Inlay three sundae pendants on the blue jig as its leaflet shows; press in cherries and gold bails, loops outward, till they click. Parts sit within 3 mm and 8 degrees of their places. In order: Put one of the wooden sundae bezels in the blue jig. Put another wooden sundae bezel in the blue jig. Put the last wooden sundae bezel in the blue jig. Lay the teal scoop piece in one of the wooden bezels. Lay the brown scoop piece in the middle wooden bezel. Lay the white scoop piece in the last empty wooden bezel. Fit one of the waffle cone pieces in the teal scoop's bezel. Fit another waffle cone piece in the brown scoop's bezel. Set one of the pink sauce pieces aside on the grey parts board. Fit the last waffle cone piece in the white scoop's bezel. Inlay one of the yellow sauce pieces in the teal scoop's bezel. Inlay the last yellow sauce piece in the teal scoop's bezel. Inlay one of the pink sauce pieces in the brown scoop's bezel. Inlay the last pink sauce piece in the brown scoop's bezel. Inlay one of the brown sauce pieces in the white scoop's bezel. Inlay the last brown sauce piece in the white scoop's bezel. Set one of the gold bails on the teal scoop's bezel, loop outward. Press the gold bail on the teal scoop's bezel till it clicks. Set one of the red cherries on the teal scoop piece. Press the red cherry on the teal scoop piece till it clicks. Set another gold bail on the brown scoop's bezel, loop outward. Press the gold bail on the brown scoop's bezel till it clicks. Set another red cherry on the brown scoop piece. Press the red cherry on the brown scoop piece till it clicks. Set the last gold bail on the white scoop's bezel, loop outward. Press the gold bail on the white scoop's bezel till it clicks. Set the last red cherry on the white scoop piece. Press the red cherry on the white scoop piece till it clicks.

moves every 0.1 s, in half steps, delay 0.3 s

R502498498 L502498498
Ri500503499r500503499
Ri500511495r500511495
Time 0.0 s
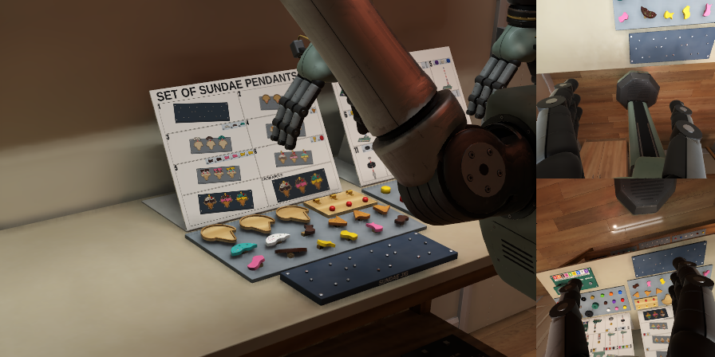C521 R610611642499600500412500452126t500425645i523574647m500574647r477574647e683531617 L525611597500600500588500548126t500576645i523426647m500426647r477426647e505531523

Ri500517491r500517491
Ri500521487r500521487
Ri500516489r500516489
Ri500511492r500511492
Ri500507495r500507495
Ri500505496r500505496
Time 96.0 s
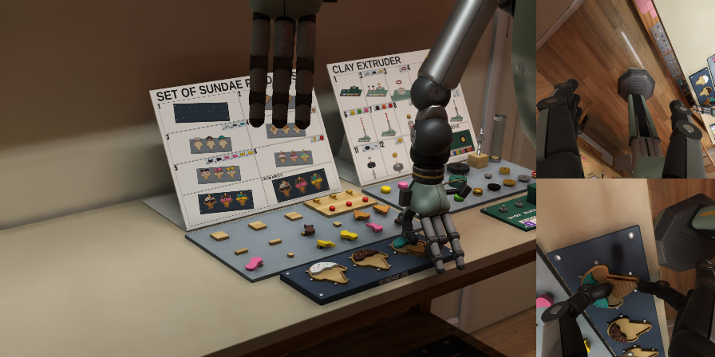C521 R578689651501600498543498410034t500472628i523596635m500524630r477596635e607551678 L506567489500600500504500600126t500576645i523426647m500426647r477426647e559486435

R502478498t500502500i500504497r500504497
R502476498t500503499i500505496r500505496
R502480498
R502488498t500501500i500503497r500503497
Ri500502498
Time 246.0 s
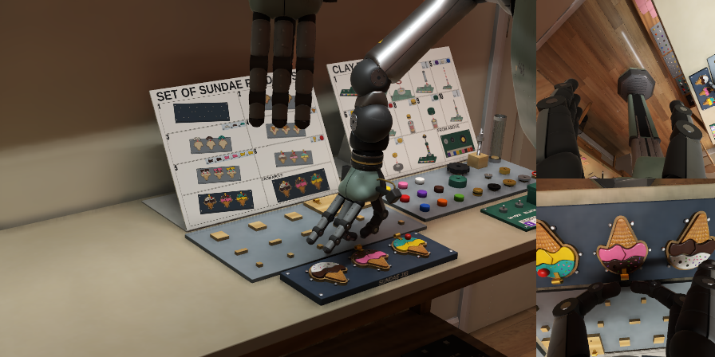C521 R546682648496600497422495438010t500485629i523600631m500513631r477601631e598560678 L506567489500600500504500600126t500576645i523426647m500426647r477426647e559486435

Rt500504500m500496500
Rt500502500m500499500
Rt500501499i500501499m500498499r500501499
Rm500497498r500499500
Ri500500499
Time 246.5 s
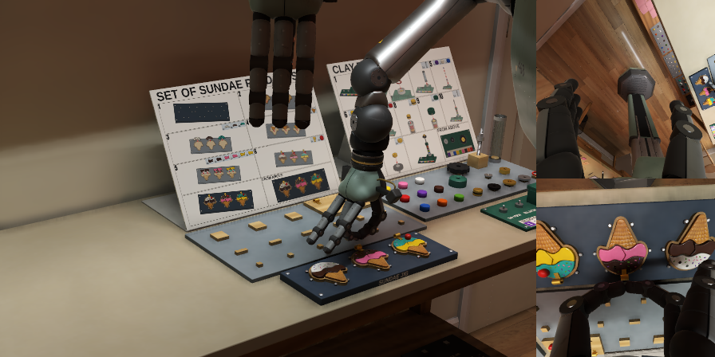C521 R547682648496600497422495438000t500491630i523600631m500507631r477601631e598560678 L506567489500600500504500600126t500576645i523426647m500426647r477426647e559486435

R504498497i500500499
R510506486499500504500i500501499r500502498
R517514479495502507500
R515516483
R505512493
R502508498r500504497
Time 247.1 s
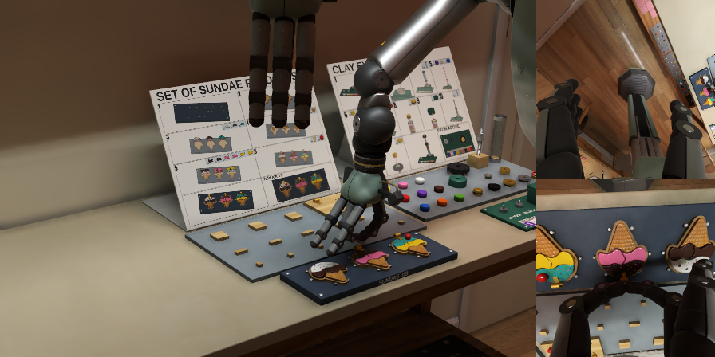C521 R548684645494600495422492438000t500491629i523596635m500506631r477596635e599560678 L506567489500600500504500600126t500576645i523426647m500426647r477426647e559486435

R500506498
R502506498
R502504498
R502506500
R502510500
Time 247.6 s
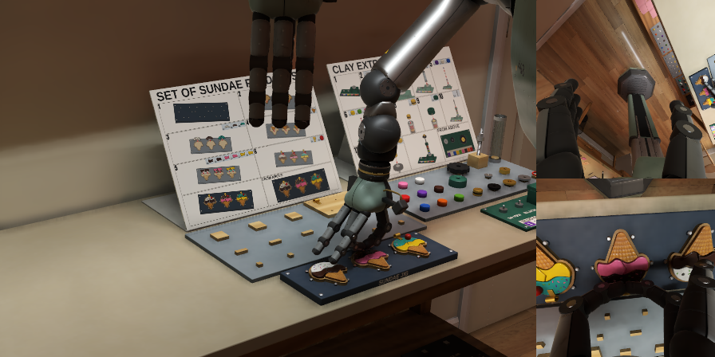C521 R549687645493600495421491439000t500491629i523597634m500506631r477598633e598561678 L506567489500600500504500600126t500576645i523426647m500426647r477426647e559486435

R502518500
R502524500
R502530500
R502536500
R502534500
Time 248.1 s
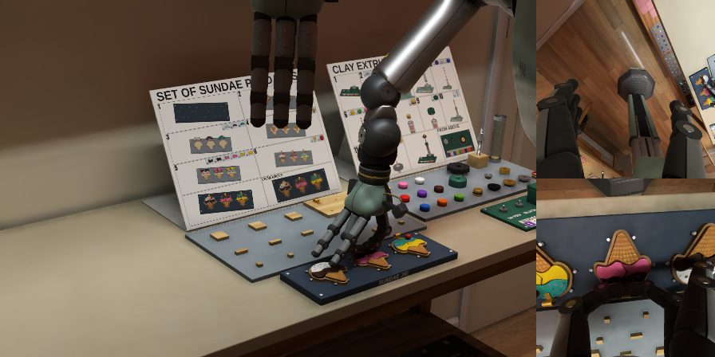C521 R549689645493600495421491439000t500492626i523597634m500506628r477599632e597562678 L506567489500600500504500600126t500576645i523426647m500426647r477426647e559486435

hold
hold
hold
R502532500
hold
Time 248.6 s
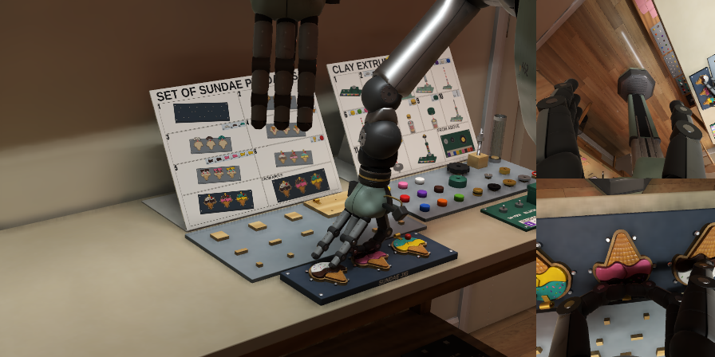C521 R549689645492600496421491439000t500492624i523597634m500507626r477599632e597563678 L506567488500600500504500600126t500576645i523426647m500426647r477426647e559486435

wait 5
R502518500
R502504500t500501504i500504497m500497504
R502492498t500498504m500500504r500501499
R502482498t500494503m500506503r500502498
R504476499t500492502i500504497m500509501r500503497
R504474499t500493501m500508500
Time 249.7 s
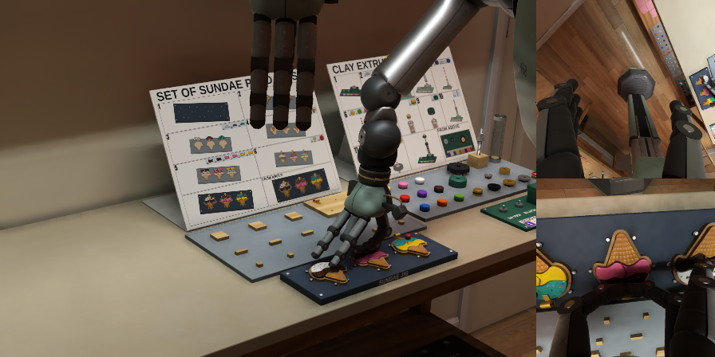C521 R549689645493600495422492439000t500491626i523598633m500506628r477599632e598562678 L505567489500600500504500600126t500576645i523426647m500426647r477426647e559487435

R501478496
R500480500500498500500t500499500i500502498m500501500r500504496
R502482510500496500500t500498500m500502500
R504484524500494500500
R508490547500486500500
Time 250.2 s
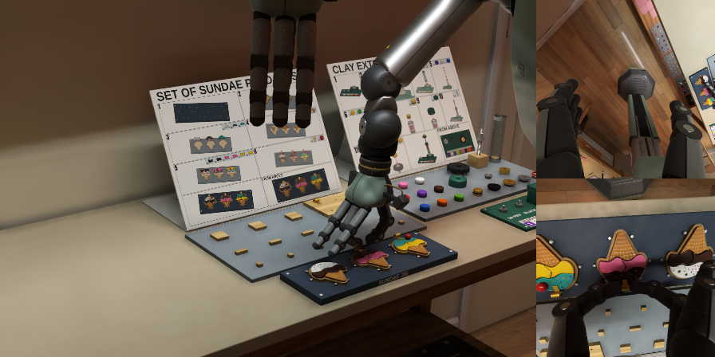C521 R549683645493600495422491439013t500484629i523601631m500515630r477599632e600559678 L506567489500600500504500600126t500576645i523426647m500426647r477426647e559486435

R511496575502478500500
R513500601502470498500
R514500619504466497500
R515498623504464499500
R518498627504464499500
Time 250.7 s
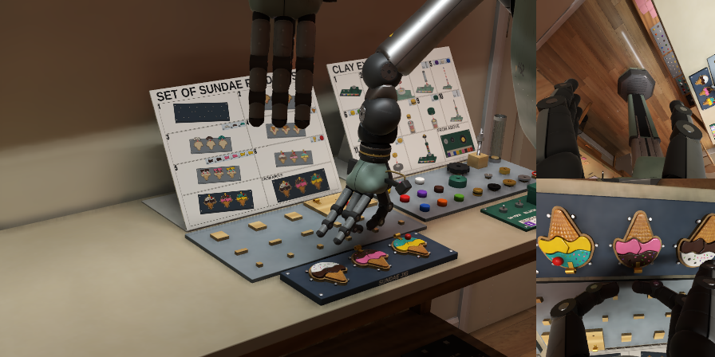C521 R550681658494600495431492428016t500482629i523601631m500516630r477599632e604554679 L506567489500600500504500600126t500576645i523426647m500426647r477426647e559486435

R517498625502464498500
R516498625504464497500
R513500611504468499500
R513502597504472499500
R510506571504478499500
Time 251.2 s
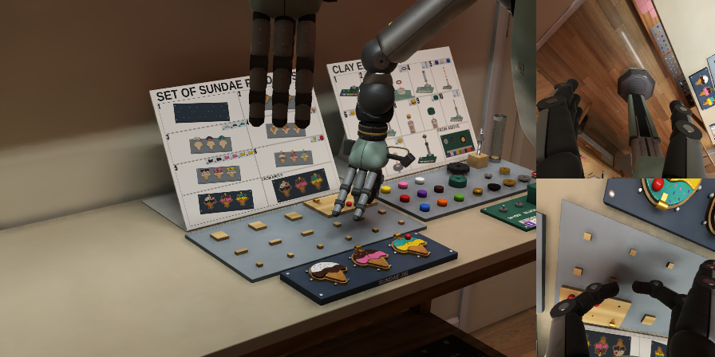C521 R554680693498600495459495409016t500482629i523601631m500516630r477599632e604554679 L506567489500600500504500600126t500576645i523426647m500426647r477426647e559486434

R507510543502486500500
R505510519
R503510506
hold
hold
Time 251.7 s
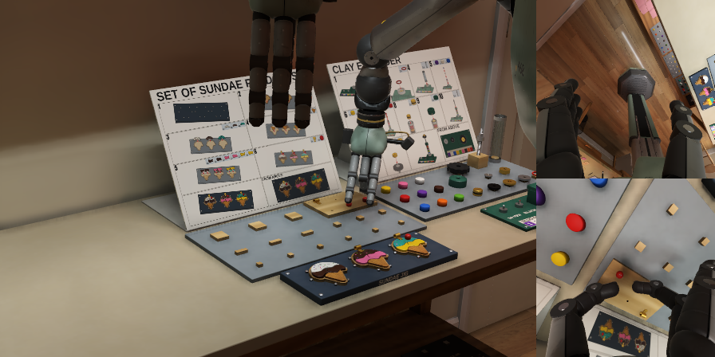C521 R556683714500600497478497403016t500482629i523601631m500516630r477599632e599560678 L506567489500600500504500600126t500576645i523426647m500426647r477426647e559486434

hold
R502514498502500502500
R504528497
R504528497
R502518500
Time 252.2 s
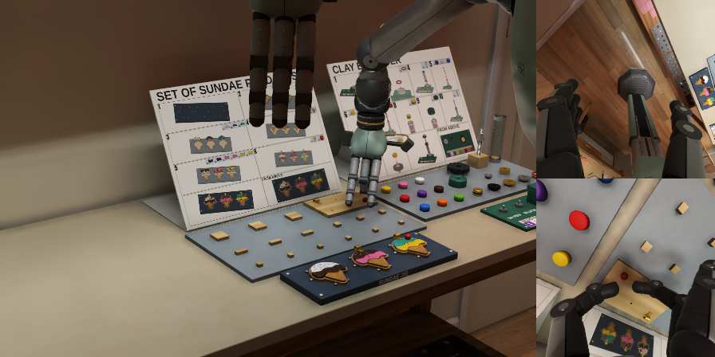C521 R556684714500600497478497403016t500482629i523601631m500516630r477599632e599561678 L506567489500600500504500600126t500576645i523426647m500426647r477426647e559486434

R502510498
R502504498
R502500500
hold
Rt500500501
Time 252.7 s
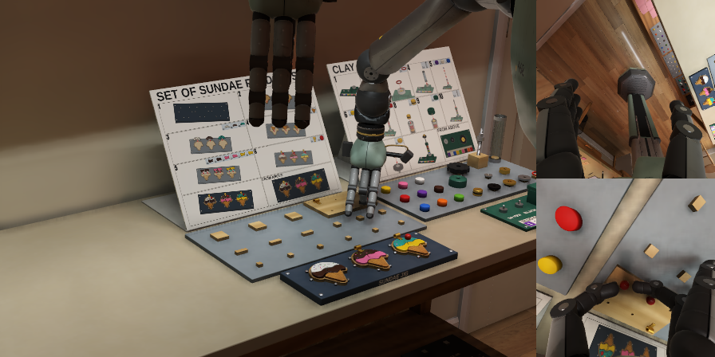C521 R557690714499600498478498402016t500482628i523601631m500516630r477599632e597564678 L506567489500600500504500600126t500576645i523426647m500426647r477426647e559486434

Rt500502501i500502498m500499500r500504497
Rt500505501m500495501
Rm500495500
Ri500502498m500495500
Rt500499500m500499499
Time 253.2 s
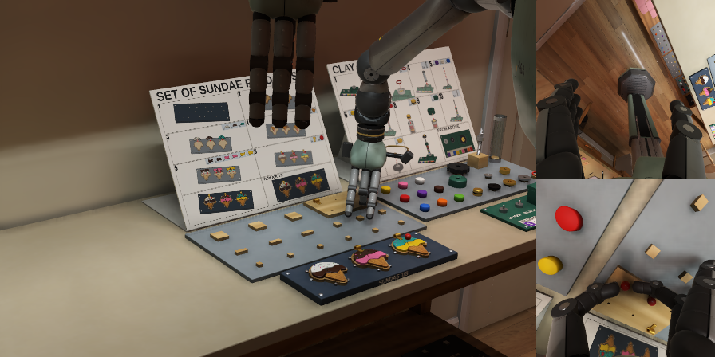C521 R557690715499600498478498403013t500484629i523601631m500515631r477601630e597564678 L506567489500600500504500600126t500576645i523426647m500426647r477426647e559486434

Ri500501499m500498499r500498502
Ri500499500r500497503
Rm500499499
Rt500501500m500498499
hold
hold
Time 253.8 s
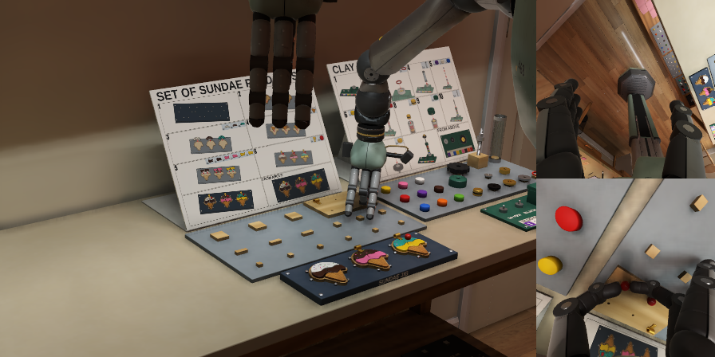C521 R557690714499600498478498403010t500485628i523597634m500513631r477600631e597564678 L506567489500600500504500600126t500576645i523426647m500426647r477426647e559486434

R502494498i500504497
R502488498
R502480498
R502474498
R502472498
R502476500
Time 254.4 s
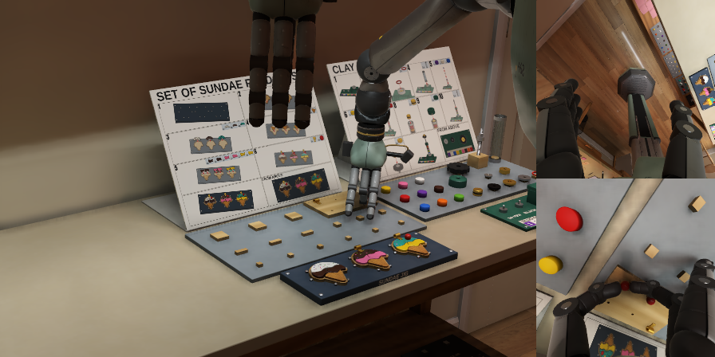C521 R557689714499600498478498402010t500485629i523598633m500512631r477600632e598563678 L506567489500600500504500600126t500576645i523426647m500426647r477426647e559486434

R502486498
R502494498
hold
hold
R502492498
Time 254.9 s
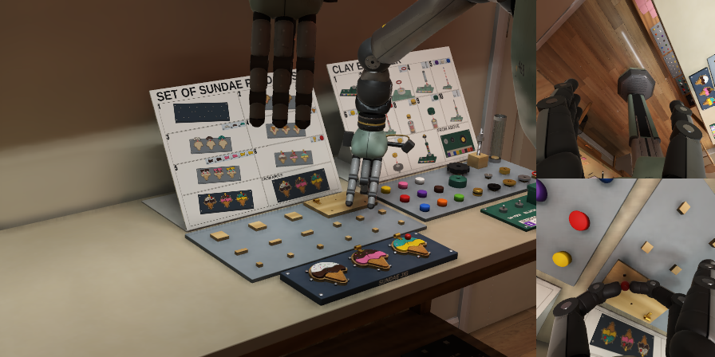C521 R557684714499600498478498403010t500485629i523599632m500512630r477600632e599560678 L506567489500600500504500600126t500576645i523426647m500426647r477426647e559486434

R503486495
R502484486
R499486470
R496492444
R496496417502500500500
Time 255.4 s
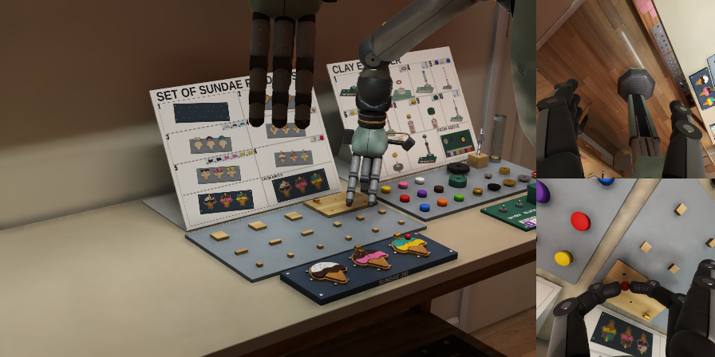C521 R557682714499600498478498403010t500485629i523599632m500512630r477600632e600559678 L506567489500600500504500600126t500576645i523426647m500426647r477426647e559486434

R493498392
R493496379
R492498370
R492498370502500500500
R492498370
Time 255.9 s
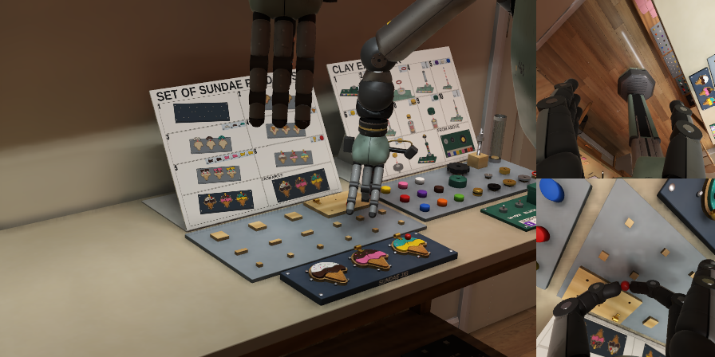C521 R555681690499600499478499402010t500485629i523599632m500512630r477600632e605552679 L506567489500600500504500600126t500576645i523426647m500426647r477426647e559486434

R493498375
R493500388500498500500
R494504404
R497510434500500500500
R499516462
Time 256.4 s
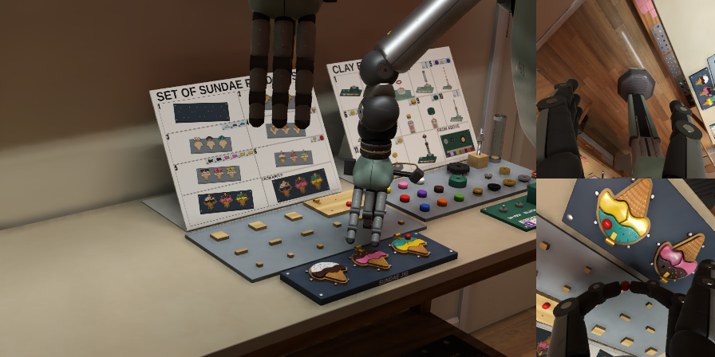C521 R553681656499600501478500402010t500485629i523599632m500512630r477600632e602556678 L506567489500600500504500600126t500576645i523426647m500426647r477426647e559486435

R501518482
R501514494
R502506500
hold
R502498498502500500500
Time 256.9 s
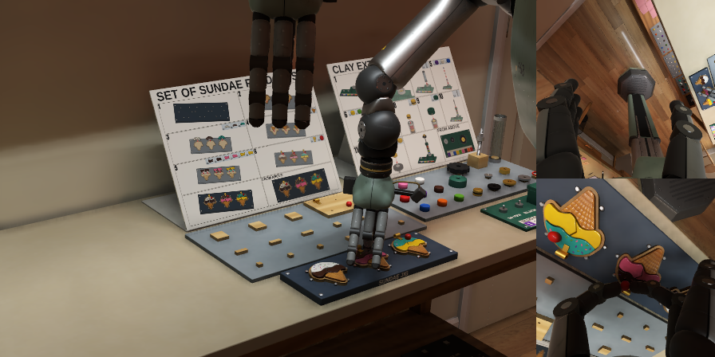C521 R552685646499600501478500402010t500485629i523599632m500512630r477600632e598562678 L506567489500600500504500600126t500576645i523426647m500426647r477426647e559486435

hold
hold
R502500500
R502502500
R502504498
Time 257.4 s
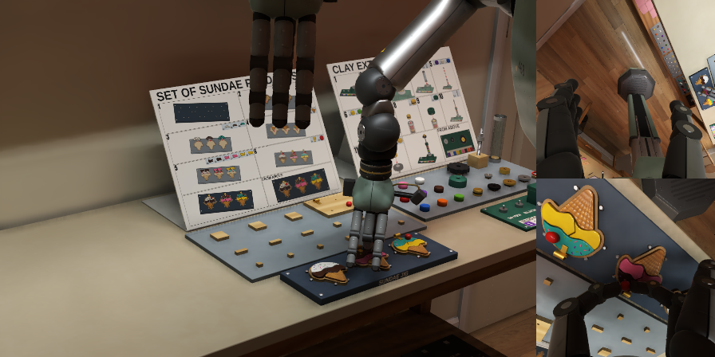C521 R552686646500600501478501402010t500485629i523599632m500512630r477600632e597563678 L506567489500600500504500600126t500576645i523426647m500426647r477426647e559486435

R500504498
R500504498
R500502498
R500502500
R500504500
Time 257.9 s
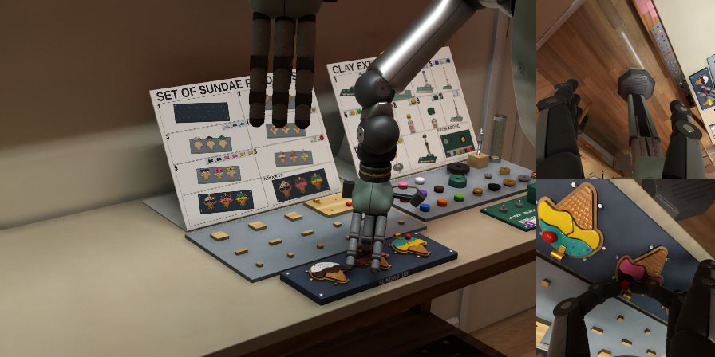C521 R552687647500600501478501402010t500485629i523599632m500512630r477600632e597563678 L506567489500600500504500600126t500576645i523426647m500426647r477426647e559486435

hold
Rt500501499m500499500
hold
hold
hold
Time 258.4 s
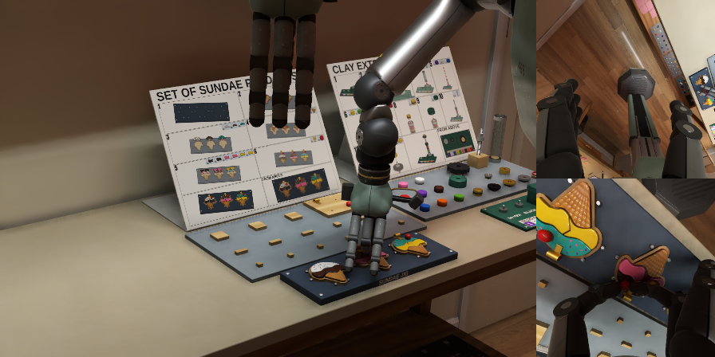C521 R551688647500600501478501402009t500485629i523599632m500512630r477600632e596564678 L506567489500600500504500600126t500576645i523426647m500426647r477426647e559486435

hold
hold
R502500500
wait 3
R504498497
Rm500499500
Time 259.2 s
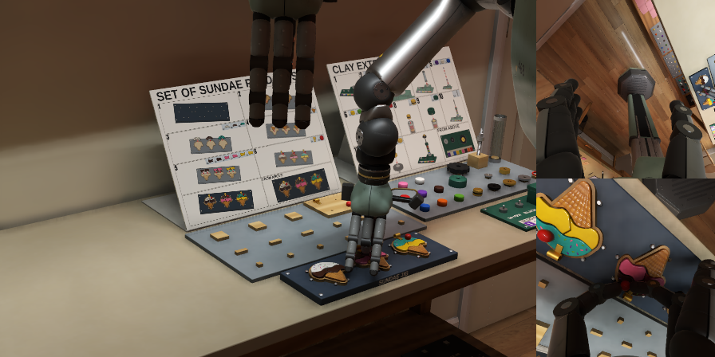C521 R551688647500600501478501402009t500486628i523599632m500513631r477600632e596564678 L506567489500600500504500600126t500576645i523426647m500426647r477426647e559486435

Rt500499500m500501500
hold
Rt500498500m500501500
Rm500501500
Rm500501500
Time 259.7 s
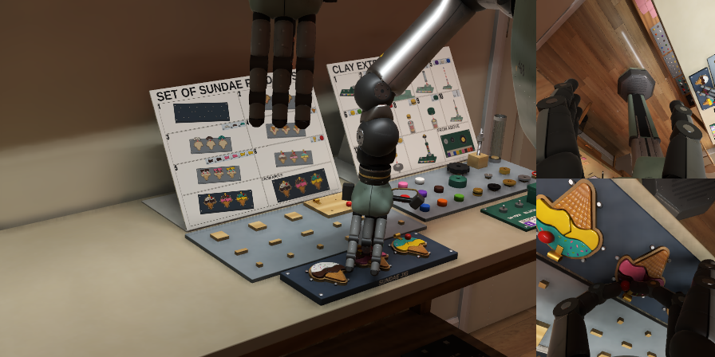C521 R552688647500600501478501402010t500485628i523599632m500513631r477600632e597564678 L506567489500600500504500600126t500576645i523426647m500426647r477426647e559486435

R502492500m500502500
R502484500i500502498m500501500r500502499
R502476498t500500501i500503498r500502498
R502474498i500503497r500502498
R502482498r500503498
Rr500504497
